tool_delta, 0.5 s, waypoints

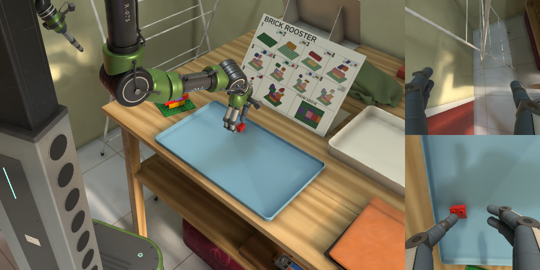R 148 896 1080, 1 100 0, -59 0 -81, 49, tips 0 -34 146, 12 33 147, -12 32 146. L -465 757 1407, 15 74 65, 57 47 -67, 126, tips 0 75 145, 12 -74 147, -12 -74 147. Base. Camera 951, 2 66 75, 100 -4 0

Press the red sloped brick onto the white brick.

R496471506500500500500t500500500i500500500m500500499 L500500500 B500500500
